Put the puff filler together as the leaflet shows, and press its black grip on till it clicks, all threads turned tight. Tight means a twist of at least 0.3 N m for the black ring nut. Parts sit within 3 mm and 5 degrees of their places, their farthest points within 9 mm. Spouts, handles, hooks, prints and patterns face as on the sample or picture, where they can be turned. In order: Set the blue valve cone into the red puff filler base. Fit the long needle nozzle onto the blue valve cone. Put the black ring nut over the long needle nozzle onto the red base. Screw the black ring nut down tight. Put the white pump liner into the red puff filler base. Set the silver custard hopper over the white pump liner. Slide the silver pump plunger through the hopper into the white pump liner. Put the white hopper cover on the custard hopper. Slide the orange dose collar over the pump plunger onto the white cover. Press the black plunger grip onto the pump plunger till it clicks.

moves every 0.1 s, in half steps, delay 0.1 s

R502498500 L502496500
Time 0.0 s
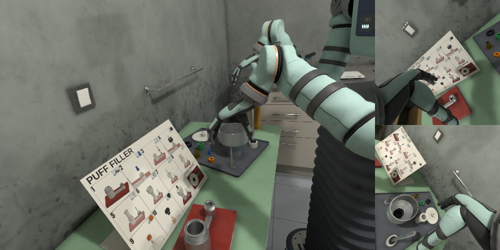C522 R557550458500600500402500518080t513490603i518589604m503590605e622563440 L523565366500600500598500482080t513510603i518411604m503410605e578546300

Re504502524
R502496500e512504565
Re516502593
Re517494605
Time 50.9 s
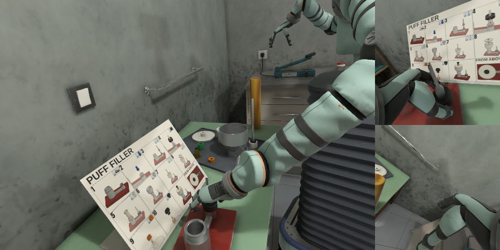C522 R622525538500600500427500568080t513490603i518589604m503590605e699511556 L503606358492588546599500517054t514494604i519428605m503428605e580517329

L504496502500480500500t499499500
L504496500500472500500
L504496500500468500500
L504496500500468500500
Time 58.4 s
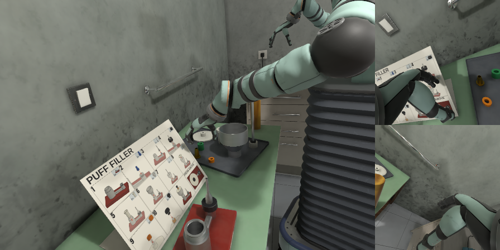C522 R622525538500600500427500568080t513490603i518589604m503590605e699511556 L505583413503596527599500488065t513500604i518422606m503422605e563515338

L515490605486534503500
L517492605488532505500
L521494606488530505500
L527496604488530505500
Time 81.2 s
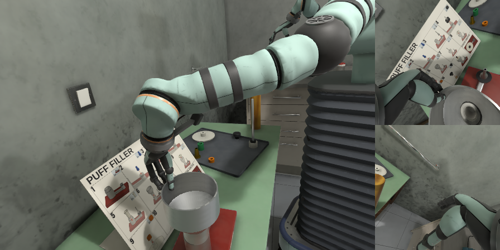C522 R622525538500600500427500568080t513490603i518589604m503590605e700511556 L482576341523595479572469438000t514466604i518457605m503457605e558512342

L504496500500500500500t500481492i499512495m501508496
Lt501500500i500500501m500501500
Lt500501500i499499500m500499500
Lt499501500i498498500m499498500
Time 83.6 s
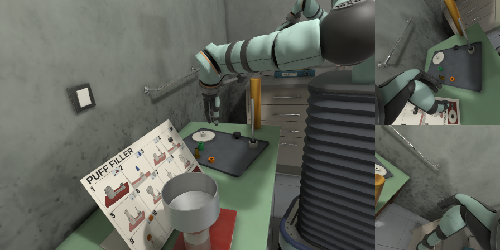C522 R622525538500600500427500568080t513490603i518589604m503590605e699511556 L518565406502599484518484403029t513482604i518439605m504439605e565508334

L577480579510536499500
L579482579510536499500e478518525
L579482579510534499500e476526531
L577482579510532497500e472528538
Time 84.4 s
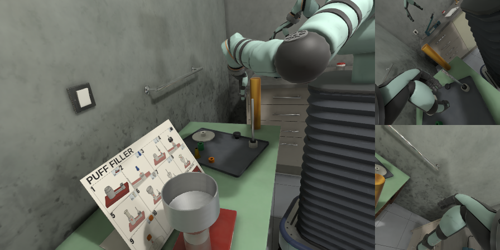C522 R622525538500600500427500568080t513490603i518589604m503590605e699511556 L550559441499600496469496405029t513482604i518439605m504439605e554517348

L560500572506518498500
L546506557506514498500
L530510536504508498500
L517510519
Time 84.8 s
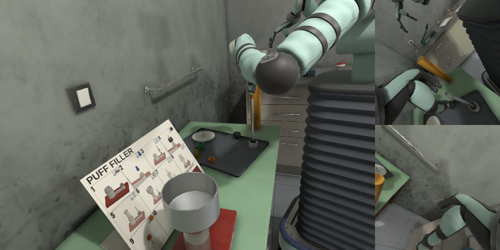C522 R622525539500600500427500568080t513490603i518589604m503590605e699511556 L561560455500600499458499409029t513482604i518439605m504439605e549526363

L508506506
hold
hold
hold
hold
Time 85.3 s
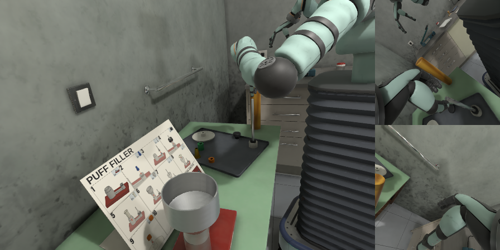C522 R622525539500600500427500568080t513490603i518589604m503590605e700511556 L563561457500600500458500409029t513482604i518439605m504439605e549529365

hold
hold
L500498498
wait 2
Le504508504
Le519536509
Le539564518
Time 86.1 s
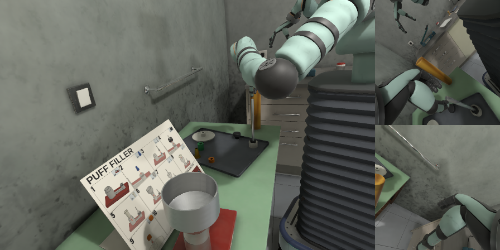C522 R622525539500600500427500568080t513490603i518589604m503590605e700511556 L562562457500600500458500409029t513482604i518439605m504439605e549529365

Le550574527
Le556572534
Le558566540
Le555558544
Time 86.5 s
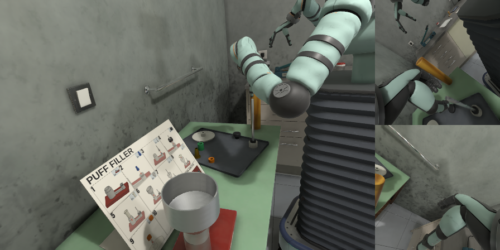C522 R622525539500600500427500568080t513490603i518589604m503590605e699511556 L562561457501600500458501409029t513482604i518439605m504439605e560544370

Le536536530
hold
hold
hold
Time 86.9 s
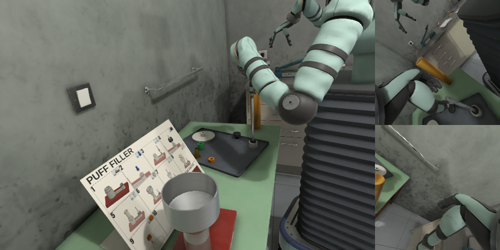C522 R622525539500600500427500568080t513490603i518589604m503590605e699511556 L562562457500600500458500409029t513482604i518439605m504439605e568552376

hold
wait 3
L500516498t500495500i500505500m500504500
L500534498
L502540496t500498500i500502500m500502500e536522502
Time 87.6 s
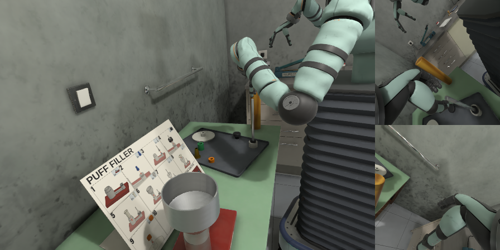C522 R622525539500600500427500568080t513490603i518589604m503590605e699511556 L562563457500600500458500409028t513481604i518440605m504440605e569553376

L502540498t500496499i500503499m500501500e538522504
L500536498t500499500i500503500m500502500e530516504
L500526498t500497500i500505500m500505500e520508501
L502512498e510504501
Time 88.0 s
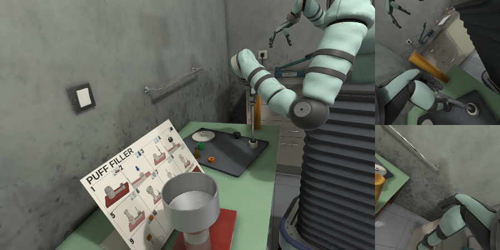C522 R622525539500600500427500568080t513490603i518589604m503590605e699511556 L562572457501600500458500409020t513477604i518445605m504443605e576557376

Lt500497500i500505500m500505500e502502502
Lt500497500i500505500m500505500
Lt500497500i500505500m500505500
Lt500497500i500505500m500505500
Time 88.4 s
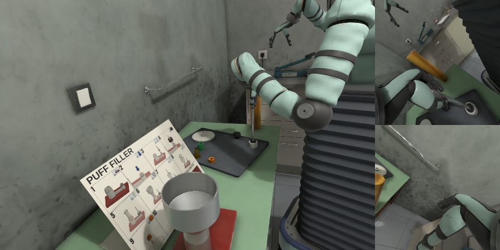C522 R622525539500600500427500568080t513490603i518589604m503590605e699511556 L562574457500600500458500409012t513474604i518450605m504449605e577558376

Lt499497500i500505500m500505500
Lt499497500i500506500m500505500
Lt500501500i500504500m500501500
Lt501496499i499503499m500501499
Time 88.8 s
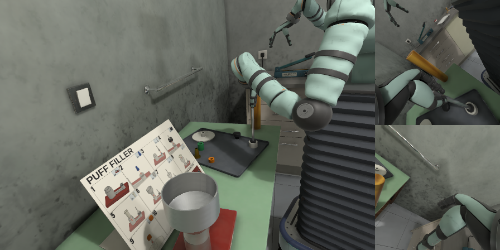C522 R622525539500600500427500568080t513490603i518589604m503590605e699511556 L562574457500600500458500409005t513472604i518455606m504454606e577558376

Lt501491497i499504497m500501498
L500494498i499503498
L500476498t501493498
L500456498t500493498i500504498m500504499
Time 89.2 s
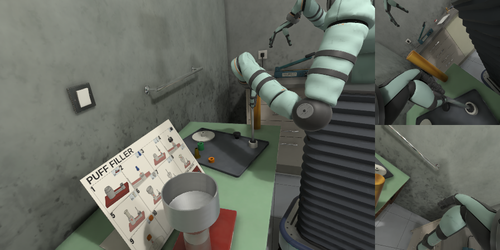C522 R622525539500600500427500568080t513490603i518589604m503590605e699511556 L562574457500600500458500409003t513471604i518456605m503454605e577558376

L500450496e466480502
L493454492500498500500t500493498i500505498e470480498
L472462472500492500500t501491497i499505498e475478478
L451466449500486500500t501490497i499505498m501505498e483474459
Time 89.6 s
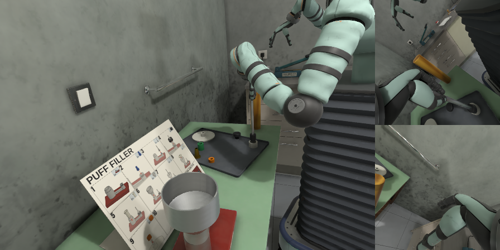C522 R622525539500600500427500568080t513490603i518589604m503590605e699511556 L561565456500600500458500409002t513470604i518457605m503454605e570554375

L436468432500480500500e489470445
L429468425500476500500t500491497e496468442
L431466421500474500500e500468442
L433464420500470500500e504468444
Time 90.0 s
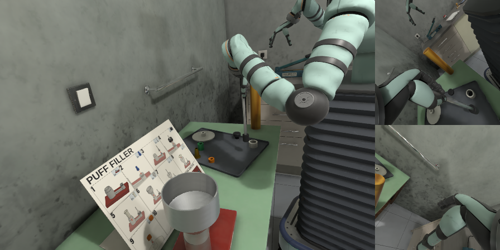C522 R622525539500600500427500568080t513490603i518589604m503590605e700511556 L548558443500600500472500404001t513470604i518457604m504454606e568547364

L435460420498466500500e505468446
L439458420498466502500e505466450
L443456418500464502500e509466450
L445452416500462500500e511466455
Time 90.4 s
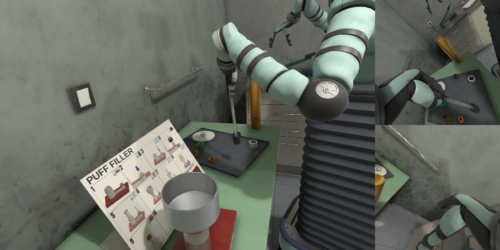C522 R622525539500600500427500568080t513490603i518589604m503590605e700511556 L534550425500600500495500400001t513470604i518457604m504454606e569540352

L449450417498462500500e509464458
L453452417498462500500e511466461
L457452415498460502500e514468463
L459450415498460502500i499504499m500506497e514466465
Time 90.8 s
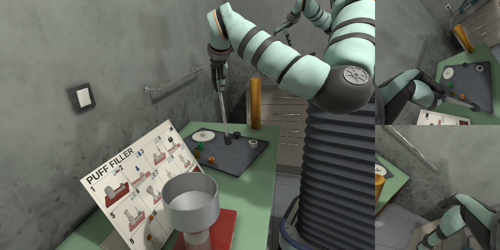C522 R622525538500600500427500568080t513490603i518589604m503590605e699511556 L522539407500600501523500403001t513470604i518457604m504454606e572533343

L461452413500462500500e512466469
L463454414500462500500e512468471
L466454410498462500500e510468475
L466454406498462500500e511470477
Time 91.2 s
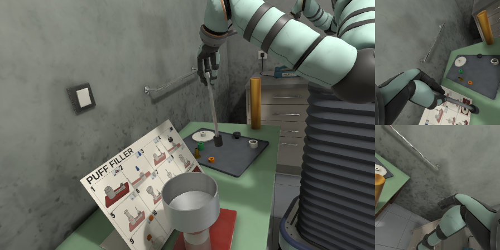C522 R622525538500600500427500568080t513490603i518589604m503590605e699511556 L513529388500600501550501414001t513470604i517457605m503454606e575525336

L466456404498462502500e509472481
L466460402498462502500e507472482
L466464400498464500500e503474486
L466468398498468500500e499476490
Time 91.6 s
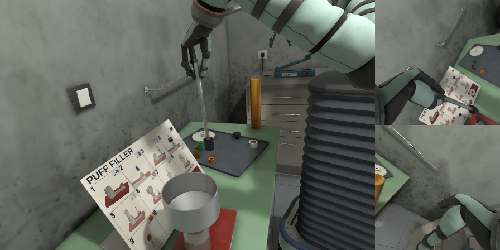C522 R622525538500600500427500568080t513490603i518589604m503590605e699511556 L506520368500600501572501431001t513470604i517457605m503454605e576519331

L466476398498470500500e492478496
L466484398498472500500
L470494408498478500500
L475506422498484500500
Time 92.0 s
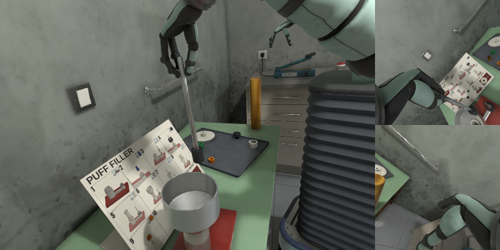C522 R622525538500600500427500568080t513490603i518589604m503590605e699511556 L498515345500600501586500448001t513470604i517457605m503454605e575514330

L485520449498488502500
L494538476
L499562490498496500500e505548516
L502580496498498500500
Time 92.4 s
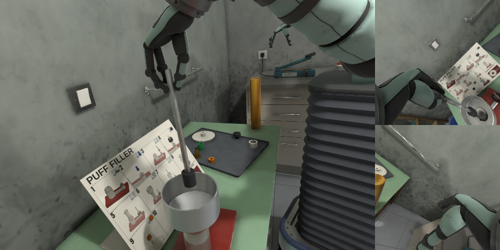C522 R622525538500600500427500568080t513490603i518589604m503590605e699511556 L494520334500600501590501456001t513470604i517457605m503454605e574515331

L502580500t499492497m500506496
L504568502
L504548502
L504526500
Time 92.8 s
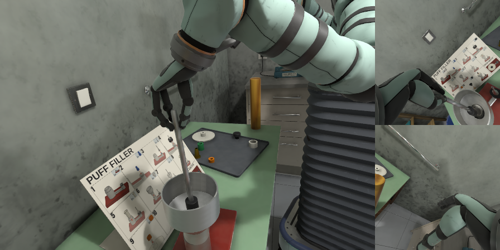C522 R622525538500600500427500568080t513490603i518589604m503590605e699511556 L493537333500600500590500457001t513470604i517457605m503454605e576526335

L504510500
hold
hold
hold
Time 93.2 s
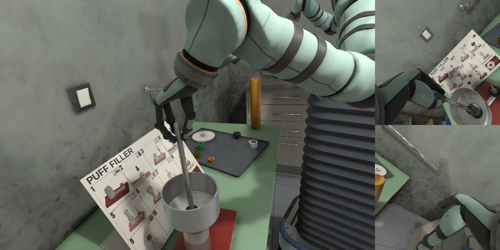C522 R622525538500600500427500568080t513490603i518589604m503590605e699511556 L493542333500600500590500457001t513470604i517457605m503454604e577529336

hold
hold
hold
L504492500
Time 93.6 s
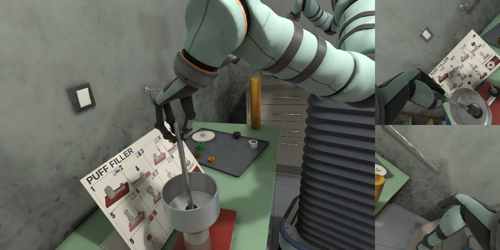C522 R622525538500600500427500568080t513490603i518589604m503590605e699511556 L493542333500600500590500457001t513470604i517457605m503454604e577529336

hold
L504494502
hold
Lt498491498m501505498
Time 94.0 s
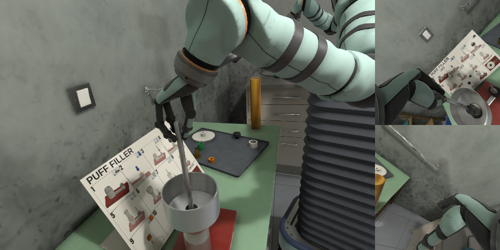C522 R622525538500600500427500568080t513490603i518589604m503590605e699511556 L494541333500600500590500457001t513470604i517457605m503454604e577529336

hold
L504498500502500502500
L506502500504500502500
L506504500
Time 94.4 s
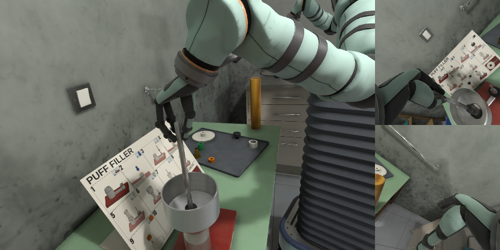C522 R622525538500600500427500568080t513490603i518589604m503590605e699511556 L494542334499600501590501457002t512470604i517457605m503454605e577529336

L504506502502500502500
L502506502
L502506500
L504506500e497508508
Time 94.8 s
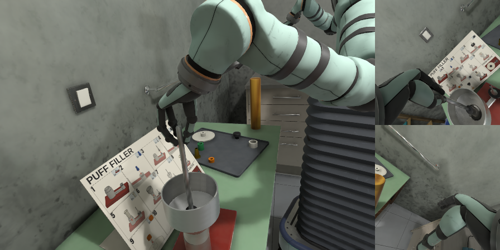C522 R622525538500600500427500568080t513490603i518589604m503590605e699511556 L494544334498600502590503457001t512470604i517457605m503454605e578531337

L504504500
L502504500
L502506500
L502506500
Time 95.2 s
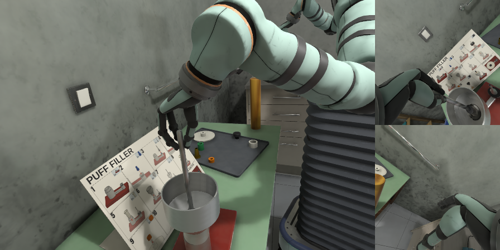C522 R622525538500600500427500568080t513490603i518589604m503590605e699511556 L494546334498600502590503457001t512470604i517457605m503454605e578532339

L504506500
Lt500491496i500503499m501506497
L500496500
hold
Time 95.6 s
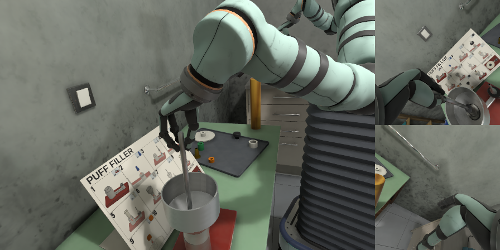C522 R623525539500600500427500568080t513490603i518589604m503590605e699511556 L494547334498600502590503457001t512470604i517458605m503454605e578533339

hold
hold
hold
hold
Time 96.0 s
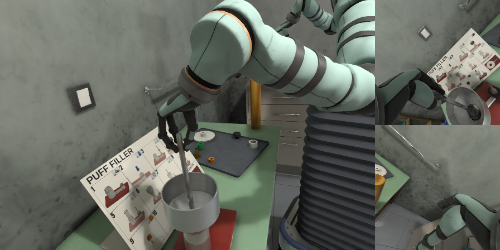C522 R622525538500600500427500568080t513490603i518589604m503590605e699511556 L494547334498600502590503457001t512470604i518458605m504454605e578533339

L504482500
L504474500
L504474500
L502480500
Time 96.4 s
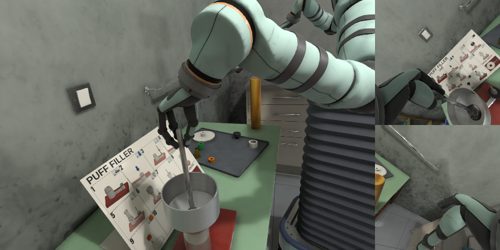C522 R622525538500600500427500568080t513490603i518589604m503590605e699511556 L494545334498600502590503457001t512470604i518458605m504454605e578532338

L502486500
hold
hold
hold
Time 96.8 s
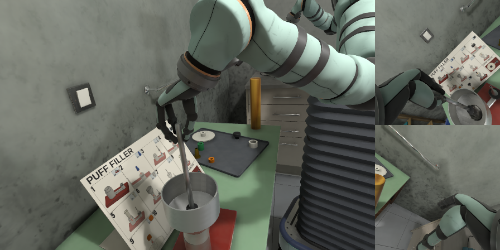C522 R622525538500600500427500568080t513490603i518589604m503590605e699511556 L494542334498600502590503457001t512470604i518458605m504454605e578530337

hold
L504498500
L506502500
L506504498
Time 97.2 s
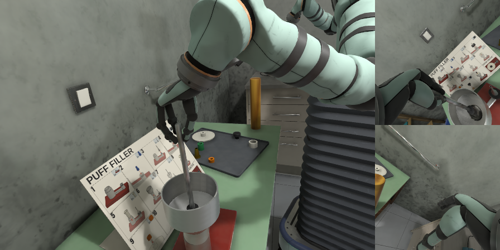C522 R622525538500600500427500568080t513490603i518589604m503590605e699511556 L494543334498600502590503457001t512470604i518458605m504454605e578530337

L504504498
L502506500t501491497i500502499m500507496
L502506502
L504504502
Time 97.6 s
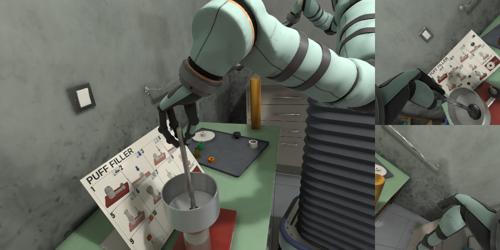C522 R622525538500600500427500568080t513490603i518589604m503590605e699511556 L494545333498600502590503457001t512470604i518458605m504454605e578531338

L504504500
L502502500
hold
hold
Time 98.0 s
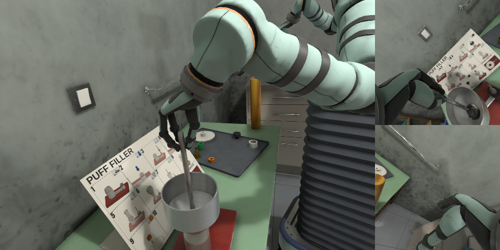C522 R622525538500600500427500568080t513490603i518589604m503590605e699511556 L494546334498600502590503457001t513470604i518457605m503454604e579532338

L504496500
hold
L502500500t500487496i499505498m501507497
L502508500i499506498
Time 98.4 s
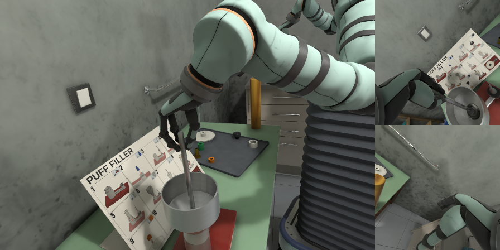C522 R622525538500600500427500568080t513490603i518589604m503590605e699511556 L494547334498600502590503457001t513470604i518457605m503454604e579533338

L502520500t500487495
L502532500m501509496
L504542500e503524518
L502548500e503526522
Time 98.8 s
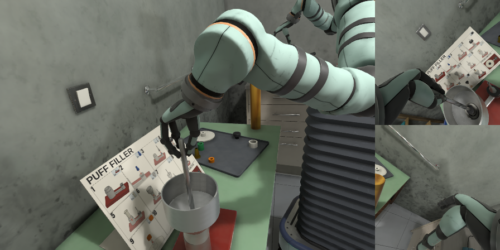C522 R622525538500600500427500568080t513490603i518589604m503590605e699511556 L494551334498600502590503457000t513469604i518457605m503454605e579535340

L500548500500502500500e503524520
L502544500
L502538500
L502530500
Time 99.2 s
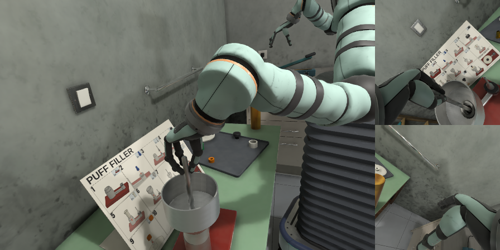C522 R622525538500600500427500568080t513490603i518589604m503590605e699511556 L494561334498600503590503456001t513469604i518458605m504454605e580540344

L504522498
L502514498
hold
L502502500
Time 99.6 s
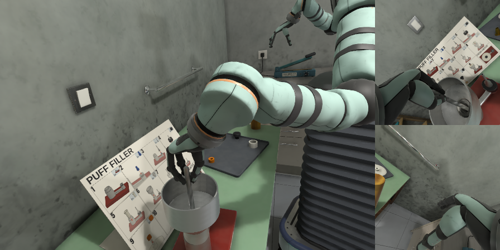C522 R622525538500600500427500568080t513490603i518589604m503590605e699511556 L494566334498600503590503456001t513469604i518458605m504454605e580541345

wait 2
Lt499490497i500504499m500507497
Lt500497499i500501499m500502499
Lt500501500i500499500m500499500
Lt500501500i500498500
Lt500502500i500498500m500498500
